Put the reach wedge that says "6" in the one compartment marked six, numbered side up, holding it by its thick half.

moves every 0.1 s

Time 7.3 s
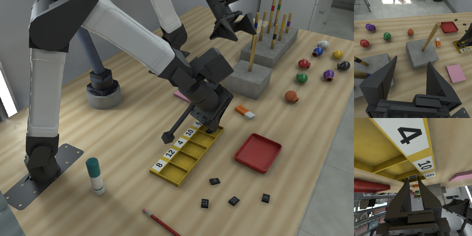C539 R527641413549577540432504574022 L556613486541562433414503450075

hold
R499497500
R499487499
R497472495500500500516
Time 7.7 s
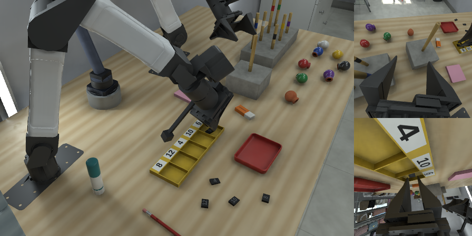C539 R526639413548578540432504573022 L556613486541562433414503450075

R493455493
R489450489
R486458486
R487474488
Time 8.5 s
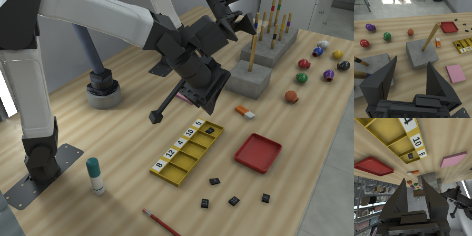C539 R520621407548578540432504573038 L556613486541562433414503450075

hold
hold
hold
hold
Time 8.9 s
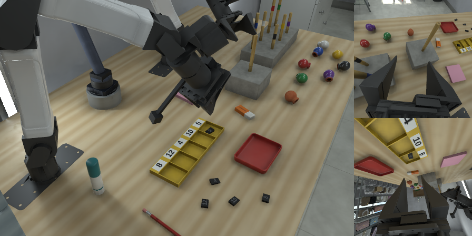C539 R520621407548578540432504573038 L556613486541562433414503450075

hold
hold
hold
hold
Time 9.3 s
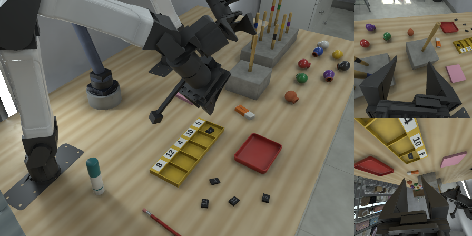C539 R520621407548578540432504573038 L556613486541562433414503450075

done
